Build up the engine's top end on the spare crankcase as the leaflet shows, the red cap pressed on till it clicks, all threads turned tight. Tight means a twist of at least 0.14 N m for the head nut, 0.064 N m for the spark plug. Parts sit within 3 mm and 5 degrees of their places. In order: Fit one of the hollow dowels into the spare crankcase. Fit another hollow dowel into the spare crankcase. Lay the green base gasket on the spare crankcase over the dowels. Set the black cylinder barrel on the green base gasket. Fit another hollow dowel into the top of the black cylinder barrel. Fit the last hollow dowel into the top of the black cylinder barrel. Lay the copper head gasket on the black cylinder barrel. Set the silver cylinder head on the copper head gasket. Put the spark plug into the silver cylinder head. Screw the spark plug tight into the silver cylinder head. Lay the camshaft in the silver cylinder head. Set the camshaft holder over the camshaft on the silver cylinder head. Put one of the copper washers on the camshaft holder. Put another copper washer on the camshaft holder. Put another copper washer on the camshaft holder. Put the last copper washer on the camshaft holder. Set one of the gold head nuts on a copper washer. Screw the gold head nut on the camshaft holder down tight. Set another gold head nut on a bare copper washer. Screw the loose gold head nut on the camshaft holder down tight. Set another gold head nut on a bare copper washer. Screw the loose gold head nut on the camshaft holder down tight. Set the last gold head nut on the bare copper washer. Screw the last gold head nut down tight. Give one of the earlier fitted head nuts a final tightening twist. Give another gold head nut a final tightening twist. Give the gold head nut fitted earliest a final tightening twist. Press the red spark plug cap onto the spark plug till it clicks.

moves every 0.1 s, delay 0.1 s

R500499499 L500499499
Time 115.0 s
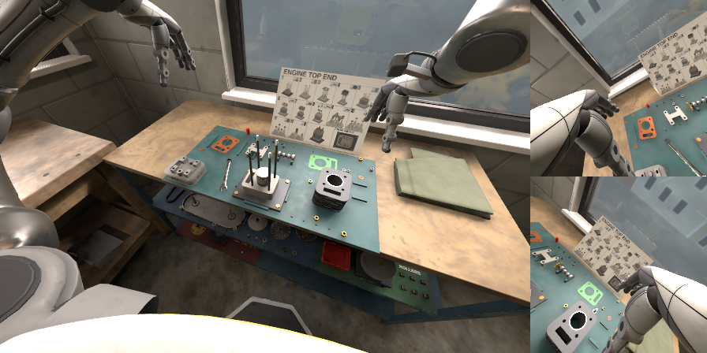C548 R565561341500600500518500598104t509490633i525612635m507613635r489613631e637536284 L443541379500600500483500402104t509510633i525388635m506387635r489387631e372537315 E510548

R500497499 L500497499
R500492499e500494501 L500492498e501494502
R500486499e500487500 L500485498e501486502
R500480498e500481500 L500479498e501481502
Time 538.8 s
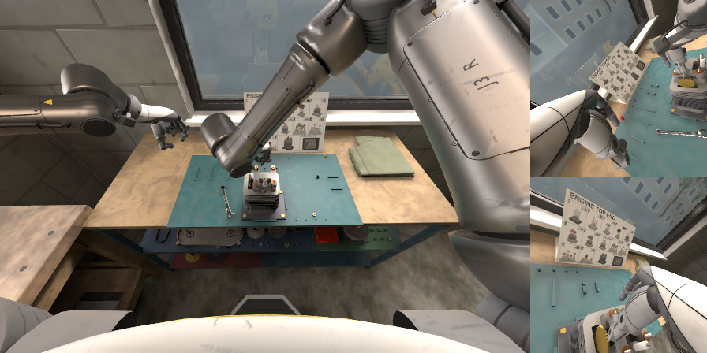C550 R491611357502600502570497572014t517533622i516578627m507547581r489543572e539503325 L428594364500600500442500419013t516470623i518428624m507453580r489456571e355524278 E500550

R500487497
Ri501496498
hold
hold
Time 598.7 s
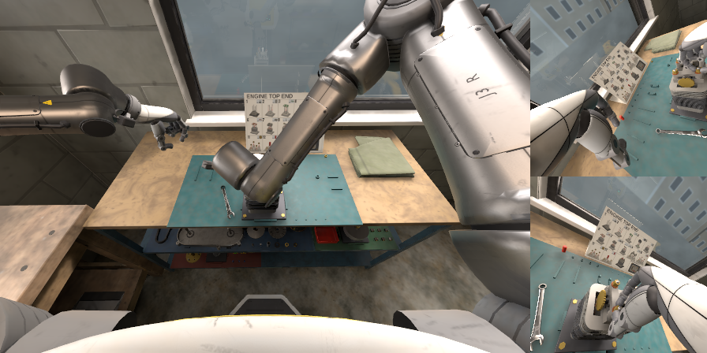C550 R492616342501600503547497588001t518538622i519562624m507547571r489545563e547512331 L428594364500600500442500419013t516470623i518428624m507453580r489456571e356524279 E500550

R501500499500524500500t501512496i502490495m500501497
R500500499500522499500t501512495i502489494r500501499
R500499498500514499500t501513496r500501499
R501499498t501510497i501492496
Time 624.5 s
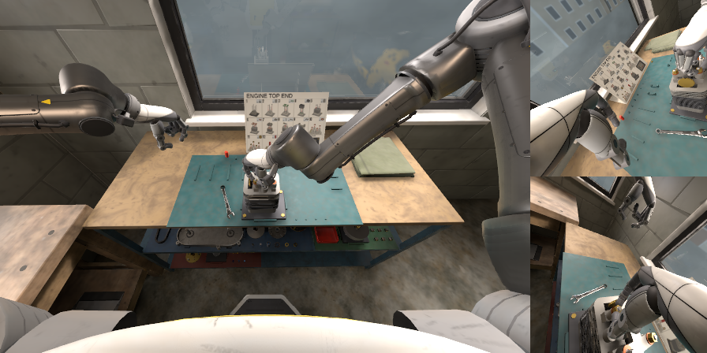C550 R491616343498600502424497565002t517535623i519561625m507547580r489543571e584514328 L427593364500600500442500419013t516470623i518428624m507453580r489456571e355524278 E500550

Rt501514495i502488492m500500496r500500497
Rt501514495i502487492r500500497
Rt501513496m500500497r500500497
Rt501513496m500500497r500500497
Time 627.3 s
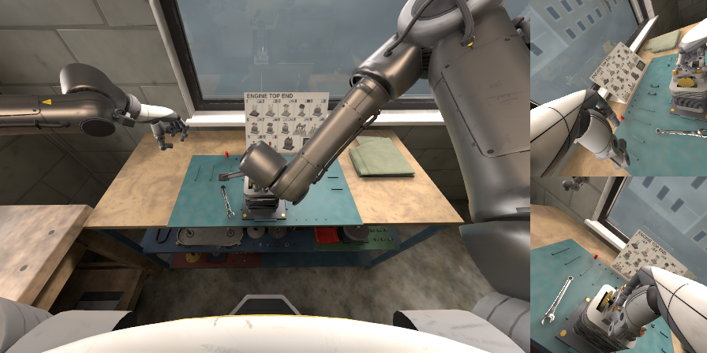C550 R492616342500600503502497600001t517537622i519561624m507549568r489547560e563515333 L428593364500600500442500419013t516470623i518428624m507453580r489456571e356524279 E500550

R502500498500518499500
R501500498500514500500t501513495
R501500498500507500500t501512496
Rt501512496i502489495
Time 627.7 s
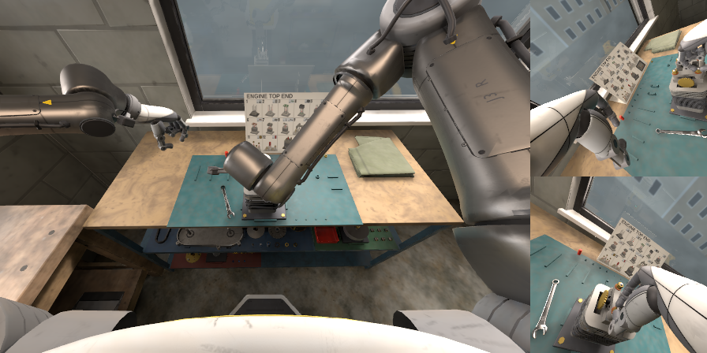C550 R492615343500600504521496598000t518539621i519559622m508549568r489547560e557514333 L428594364500600500442500419013t516470623i518428624m507453580r489456571e356524279 E500550

Rt501512497
Rt501513495
R501500500500500500500t501513496
Rt501513496
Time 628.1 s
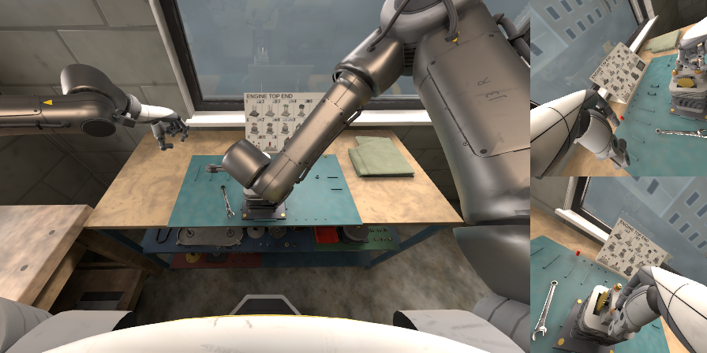C550 R492614343501600504522496598000t518538622i520558621m508549568r489547560e557514332 L428594364500600500442500419014t516470623i518428624m507453580r489456571e356524279 E500550

Rt501513495m499500500
Rt502514495
R501499499500500500500t502514495
Rt502514495
Rt502514494i502490495
Rt502514494
Rt502514494
R501499499t501514494
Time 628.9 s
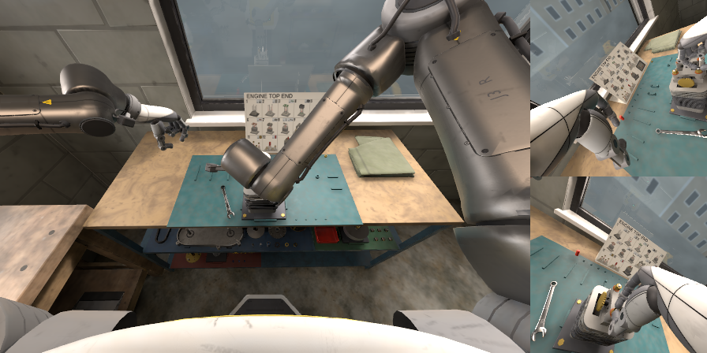C550 R492614342500600504522496597000t518538623i521558622m507549568r489547560e557513332 L428594364500600500442500419014t516470623i518428624m507453580r489456571e356524279 E500550

Rt502514494 L501499499
Rt502514494
Rt502514495
Rt501513495i501491495
Rt501507497i500497498m500499504r500498503
Rt500498498i499507500m500499509r500499505
Rt499494499i498511501m500501509r500496508
Ri497512502m500500507r500498508
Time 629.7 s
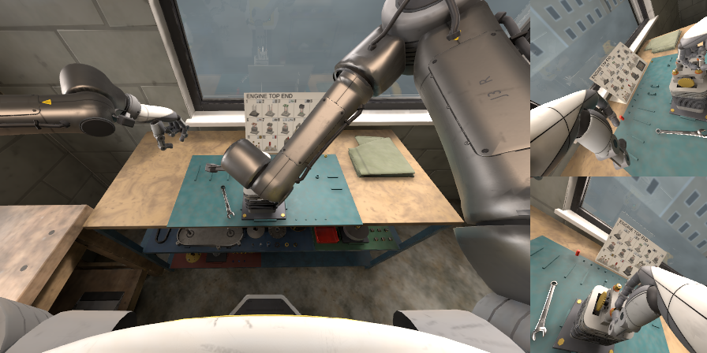C550 R492614343500600504522496597002t517537622i520563623m507548575r489545565e557513332 L428593364500600500442500419013t516470623i518428624m507453580r489456571e356524279 E500550

Rt499495501i498507501m500499505
Ri499502500
Rm500500502
hold
hold
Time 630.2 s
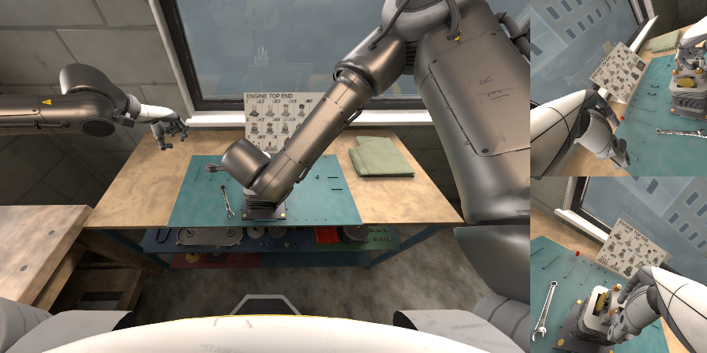C550 R492614342500600504522496597010t517532623i518570624m507547580r489543571e557513332 L428593364500600500442500419013t516470623i518428624m507453580r489456571e356524278 E500550

R502506499499484500500
R503511498499469499500
R504509498500463500500e536508500
R503504499500463501500e538504497
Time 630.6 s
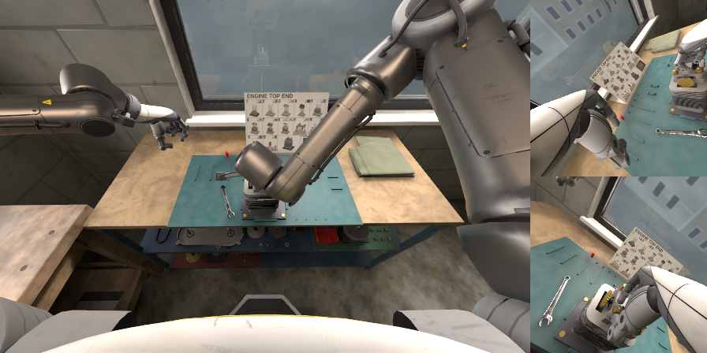C550 R492617342501600503487497599010t517532623i518569623m507547580r489543571e566515332 L428593364500600500442500419013t516470623i518428624m507453580r489456571e356524278 E500550

R502503498499462501500e539505495
R501504498499462501500
R500505497499462500500
R501505498499465500500e526504495
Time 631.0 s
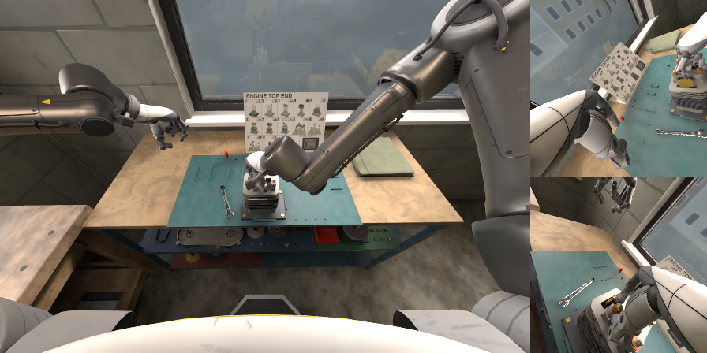C550 R492617343499600503437497578010t517532623i518570622m507547580r489543571e580516330 L427593364500600500442500419013t516470623i518428624m507453580r489456571e355524278 E500550

R502504498499477501500e515503497
R503502499
hold
hold
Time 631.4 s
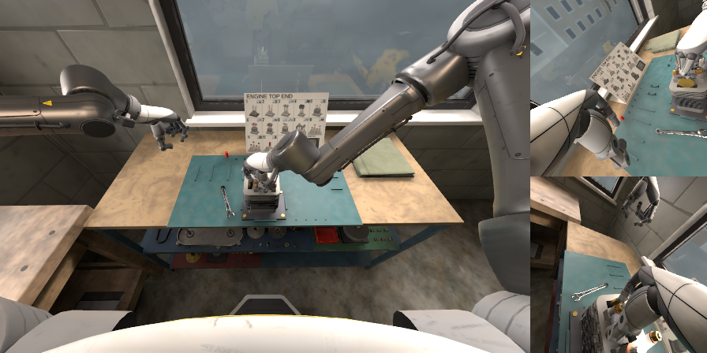C550 R492619342498600502423497563011t517532623i518570624m507547580r489543571e584517329 L427594364500600500442500419013t516470623i518428624m507453580r489456571e355524278 E500550

hold
hold
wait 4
R501496499
R501492500t501502500i500498500
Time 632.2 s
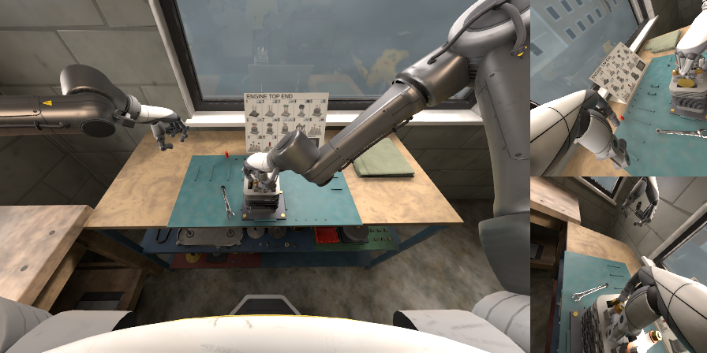C550 R492619342498600502423497564011t517532623i518570624m507547580r489543571e585517329 L428594364500600500442500419013t516470623i518428624m507453580r489456571e355524278 E500550

R501493500t501506500i500495500
Ri500499500
Rt501506500i500501500
Rt501506500
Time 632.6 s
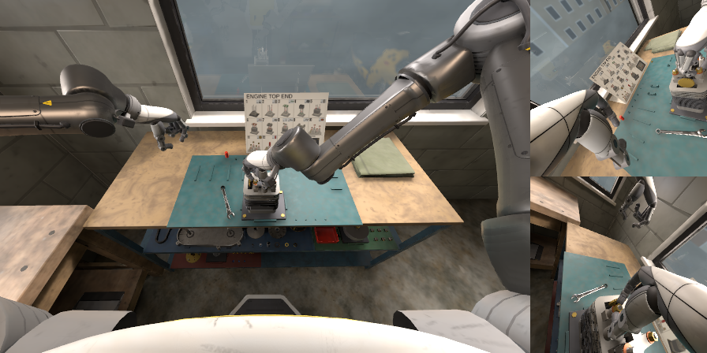C550 R492617342498600502423497564004t517537623i518568624m507547580r489543571e585515328 L427594364500600500442500419013t516470623i518428624m507453580r489456571e355524278 E500550

Rt500501500i500499500
Rt500505498i500494498m500500499
Rt501509496i502489496m500500496r500500497
Rt502515494i503486494
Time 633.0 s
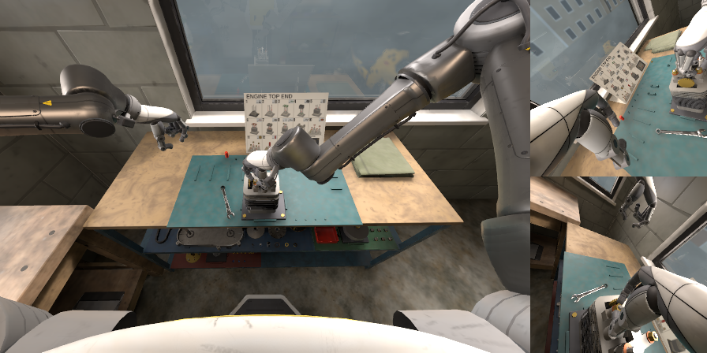C550 R492617342498600502423497564001t518538623i519565623m507547578r489543569e585515329 L427594364500600500442500419013t516470623i518428624m507453580r489456571e355524278 E500550

Rt501515494m500500496r500500497
Rt502516494i502488495m500500497r500500497
Rt502516493m500500497r500500497
Rt502516493m500500497r500500497
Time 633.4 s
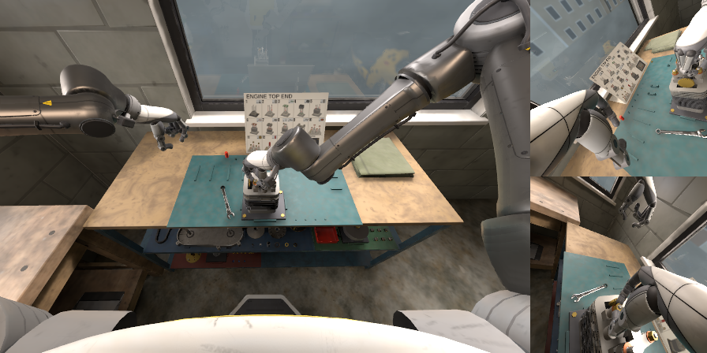C550 R492617342498600502423497564001t518539623i519565623m507547574r489543566e584515329 L427594364500600500442500419013t516470623i518428624m507453580r489456571e355524279 E500550

Rt502516493i502487494m500500497r500501497
Rt502516493m500500497r500501497
Rt502516493m500500497r500501497
hold
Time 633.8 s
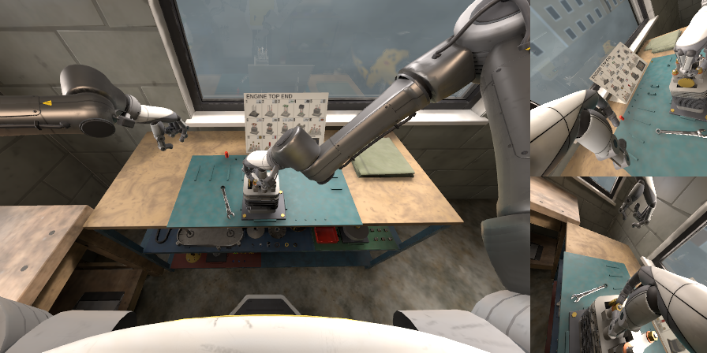C550 R492617342498600502423497564001t518538623i519565623m507548571r489544562e585515328 L427594364500600500442500419013t516470623i518428624m507453580r489456571e355524278 E500550

R500499499500501500500t502516493m500501497r500501498
R500499499500508500500
R500499499500514500500
R500499499500517500500t502516493i501488494r500501499
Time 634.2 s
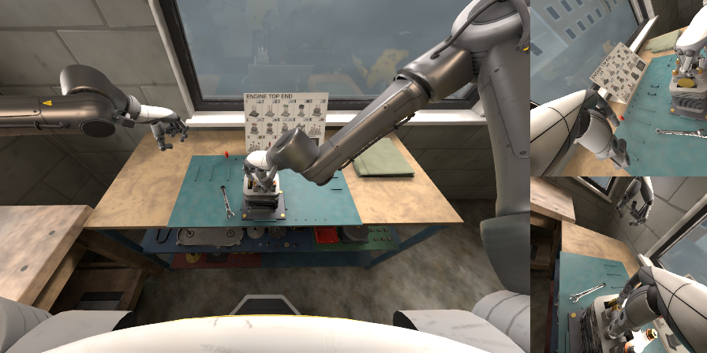C550 R492617342498600502430497572002t518538623i520564623m507548568r489545561e583516329 L427594364500600500442500419013t516470623i518428624m507453580r489456571e355524278 E500550

R500499498501518500500e486502504
R500499498501519500500
R500500498500519500500
R500500498500518500500e481499504
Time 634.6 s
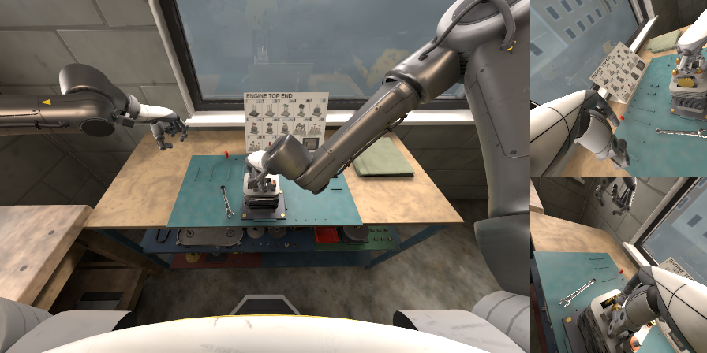C550 R492616342498600503452497588001t518538623i519563622m507549568r489546560e578516331 L427593364500600500442500419013t516470623i518428624m507453580r489456571e355524278 E500550

R500499498500518500500
R500499498500519500500
R499499498501519500500
R499500498501518499500e476499503
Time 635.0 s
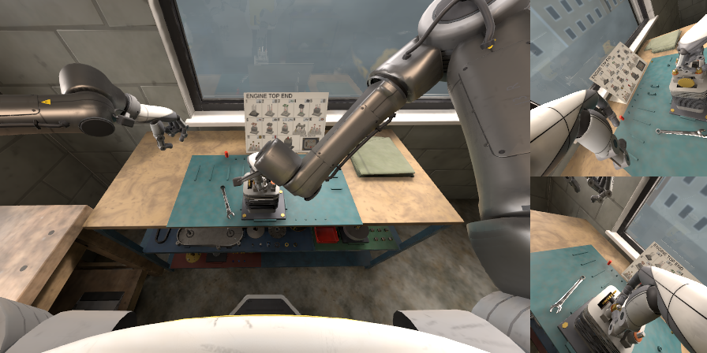C550 R492616342499600503477497597000t518541621i519561621m507549568r489546560e570516332 L427593364500600500442500419013t516470623i518428624m507453580r489456571e355524278 E500550

R497500498500517500500t501514495i502490496
R495499497500511500500t501514495
R494500496t499495501i499506503m499499509r500498508
Rt499492500i498509503
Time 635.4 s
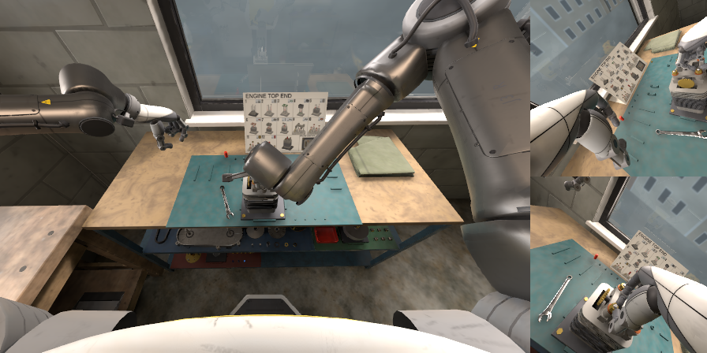C550 R493616343499600504493496600000t518541622i520560621m507548569r489546561e565515332 L427593364500600500442500419013t516470623i518428624m507453580r489456571e354524278 E500550

R494500497500500499500t499491500
Rt499493501m500500506r500499506
hold
Rm500500502
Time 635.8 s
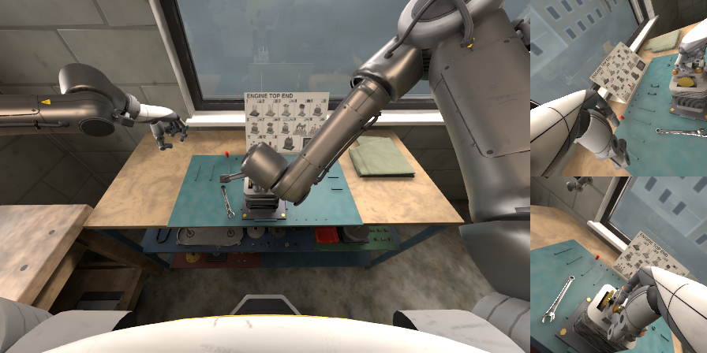C550 R492616342500600504493496600010t517532622i518569624m507547580r489543571e565515332 L428593364500600500442500419013t516470623i518428624m507453580r489456571e356524278 E500550

Rm500500501
hold
hold
hold
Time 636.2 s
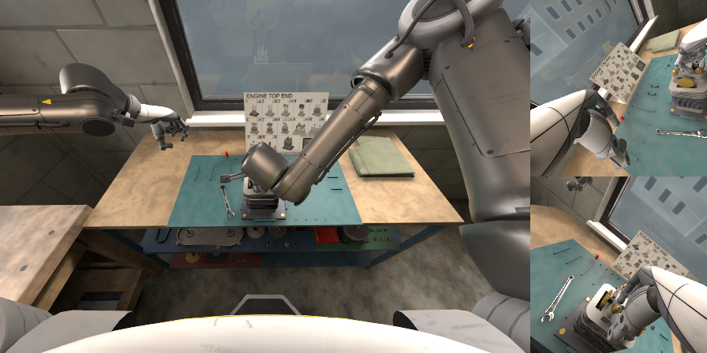C550 R492616342500600503493497600010t517532623i518570624m507547580r489543572e565515332 L427593364500600500442500419013t516470623i518428624m507453580r489456571e355524278 E500550

hold
hold
R501499499500486500500
R501499499500472500500e529500497
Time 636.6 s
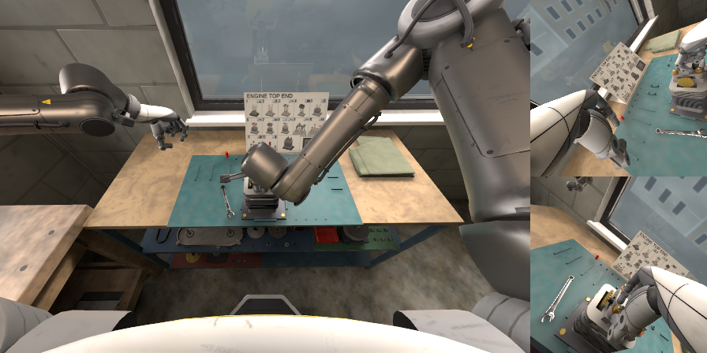C550 R492616342500600503485497599010t517532623i518570624m507547580r489543572e567515332 L428593364500600500442500419013t516470623i518428624m507453580r489456571e356524278 E500550

R502499499500466500500
R502499499500465501500e537501494
R501499499499465501500
R501498500499467501500
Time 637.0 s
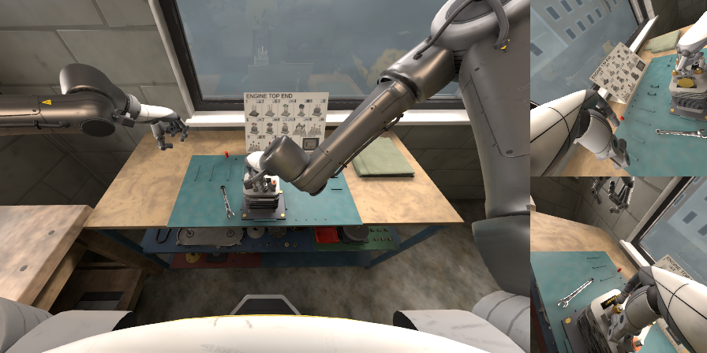C550 R491616342499600503440497580010t517532623i518570624m507547580r489543572e580515330 L427593364500600500442500419013t516470623i518428624m507453580r489456571e355524278 E500550

R501498499500479501500
R501499499500492501500
hold
hold
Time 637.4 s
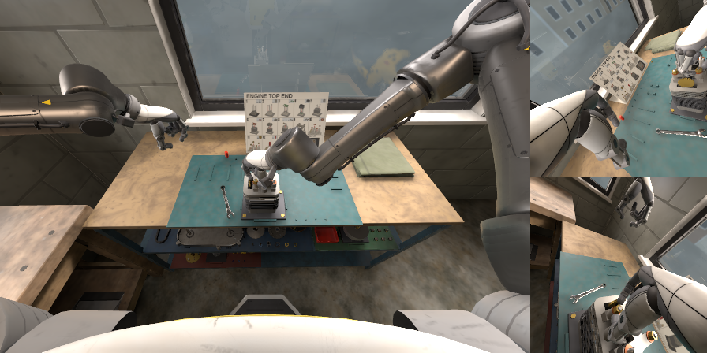C550 R491616342498600502426497567010t517532623i518570624m507547580r489543572e584516329 L427594364500600500442500419013t516470623i518428624m507453580r489456571e355524278 E500550

hold
R502499499
Rt500502500i500498500
Rt501506500i501495500
Ri501495500
